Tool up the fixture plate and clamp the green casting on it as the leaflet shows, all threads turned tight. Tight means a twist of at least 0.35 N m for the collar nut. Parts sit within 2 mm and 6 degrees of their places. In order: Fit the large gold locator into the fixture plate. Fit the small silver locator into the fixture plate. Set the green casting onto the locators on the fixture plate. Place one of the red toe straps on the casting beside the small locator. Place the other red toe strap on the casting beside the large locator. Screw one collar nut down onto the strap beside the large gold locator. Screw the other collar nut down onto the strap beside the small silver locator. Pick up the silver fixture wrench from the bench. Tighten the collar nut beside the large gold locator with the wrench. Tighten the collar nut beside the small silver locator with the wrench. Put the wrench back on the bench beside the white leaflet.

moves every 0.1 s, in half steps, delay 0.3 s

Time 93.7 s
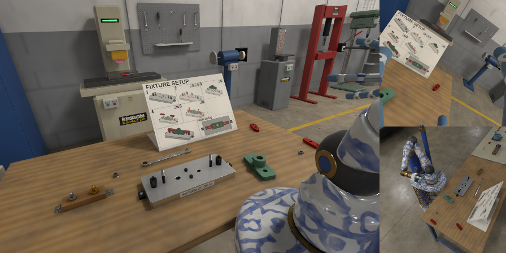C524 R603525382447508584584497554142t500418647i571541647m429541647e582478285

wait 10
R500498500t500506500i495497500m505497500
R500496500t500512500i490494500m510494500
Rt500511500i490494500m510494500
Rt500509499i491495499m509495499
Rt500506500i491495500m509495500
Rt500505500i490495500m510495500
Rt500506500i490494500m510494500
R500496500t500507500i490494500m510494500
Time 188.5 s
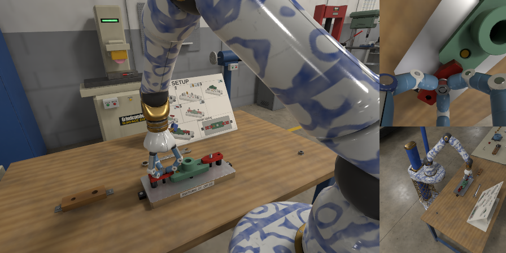C524 R475594379500600500558500419015t500484633i514508633m487508633e505481322

R501500498500488500500t500499500i502501500m499501500e492504494
R500500500499470502500t500498500i502501500m498502500
R500502500499450502500t500497500i503502500m497502500
R502500501499422502500t500495500i504503500m495503500
R503500499499398502500
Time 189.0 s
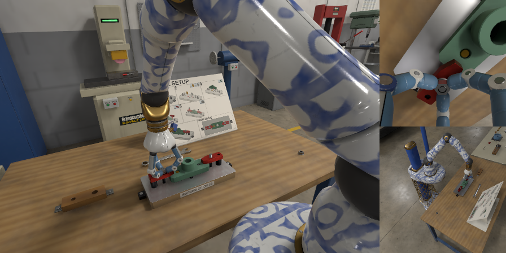C524 R475594378500600500561500421017t500483633i514508633m487508633e504482321

R501498498501388503500t500498500
R500498500501386503500m499500500
R500498500499384502500m500499499
R500498500499384502500
R500498500501386503500
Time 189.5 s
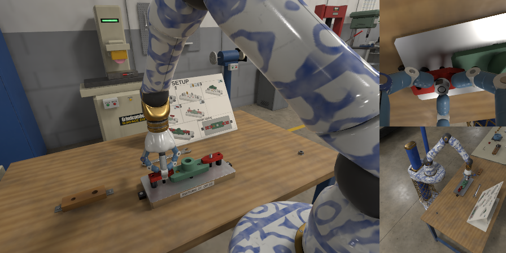C524 R475595378500600499598500482027t500478633i519511633m482511633e508480325

R500498500501386503500
R500500500499386502500
R500500500499384502500
R500500500499386502500
R502498501499386502500
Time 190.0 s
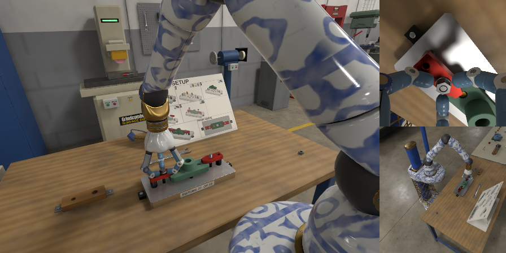C524 R475594378500600500564500577027t500478633i519511633m482510633e514478331

R502500501499386502500
R500500500499386502500
R500500500499384502500
R500500500499386502500
R500500500499386502500
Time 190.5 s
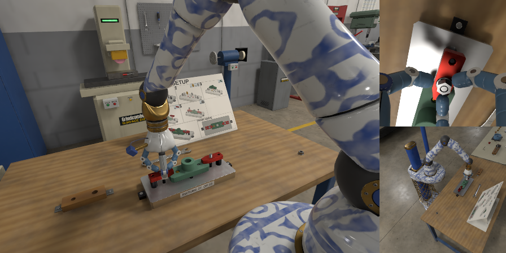C524 R475594378500600500476500597027t500478633i519511633m482510633e520477338

R500500500499384502500
R500500500499384502500
R500500500499386502500
R500500500499386502500
R500500500499386502500
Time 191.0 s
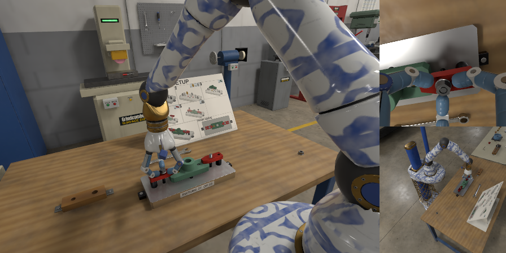C524 R475595378500600500401500516027t500478633i519511633m482510633e526478344

R500500500499386502500
R500500500499386502500
R501500498499384502500
R500500500499386502500
R500500500499386502500
